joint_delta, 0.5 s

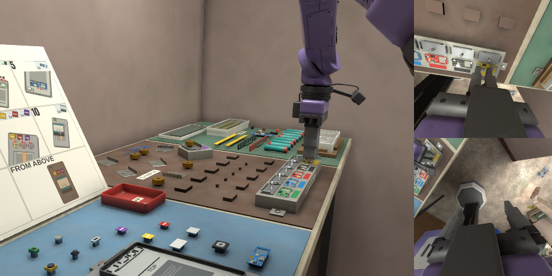R joints 151 68 69 122 1 -139 109, 338 -257 308, 0 0 -100, 0 -100 0, 94. L joints 125 -10 41 78 -16 -66 105, 503 -48 49, 0 0 -100, 56 -83 0, 13. Torso joints 687. Base. Camera -70 591 252, 83 -52 -21, -52 -85 3

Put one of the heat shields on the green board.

R500499500500499501500500 L509607493520473460398500 B500500500
